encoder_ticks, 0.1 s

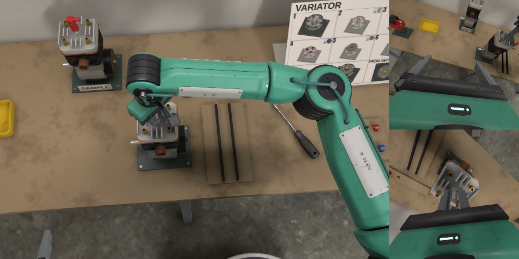R joints 103 14 -91 70 -78 97 -138, 674 -34 251, -1 -1 -100, -25 97 -1, 22. L joints 51 58 -6 124 -105 95 20, 546 352 363, 72 -29 -64, -38 -93 -1, 110. Torso joints 555. Base. Camera 305 87 1113, 31 -20 -93, -55 -83 -1
3225,2210,1008,2847,1157,3149,477,22,2624,2712,1979,3460,855,3129,2277,110,555,0,0,2048

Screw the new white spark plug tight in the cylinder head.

3234,2210,992,2844,1170,3143,819,0,2625,2711,1978,3459,855,3130,2278,110,555,0,0,2048
